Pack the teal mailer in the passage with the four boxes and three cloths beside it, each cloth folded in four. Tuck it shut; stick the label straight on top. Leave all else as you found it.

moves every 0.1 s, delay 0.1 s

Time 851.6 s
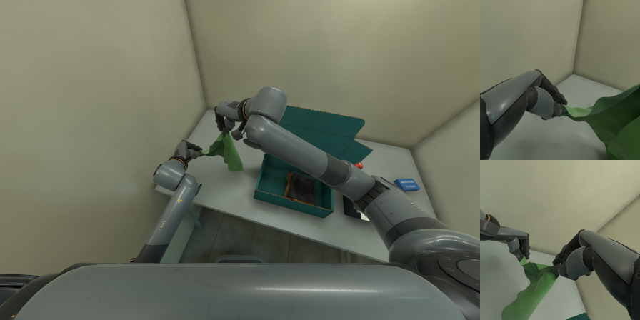C555 R486596352480596520431471567000t516538624i524551625m506550625r486543556e586595290 L457633356545574550560516422000t516462624i524449625m506451625r487452621e429621227 E500554

hold
L500500500
hold
hold
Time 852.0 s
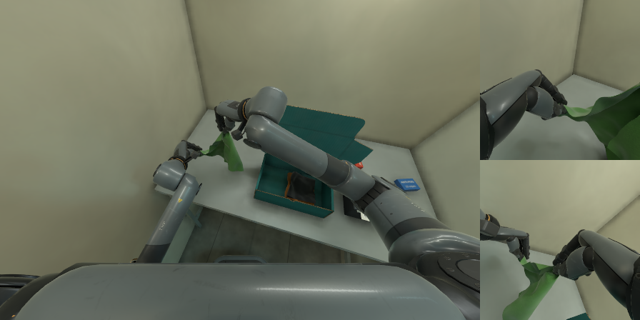C555 R486596352480596520431471567000t516538624i524551625m506550625r486543556e586595290 L457633356545574550560516422000t516462624i524449625m506451625r487452621e431621227 E500554

hold
hold
hold
hold
hold
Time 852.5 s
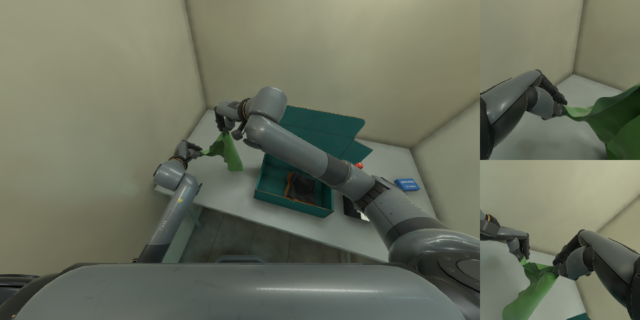C555 R486596352480596520431471567000t516538624i524551625m506550625r486543556e586595290 L457633356545574550560516422000t516462624i524449625m506451625r487452621e430621227 E500554

hold
hold
R501501497500499500500 L497494499500501505500
R502502494500498499500 L494488499499502511500
R502502492499497499500 L493486498499503513500
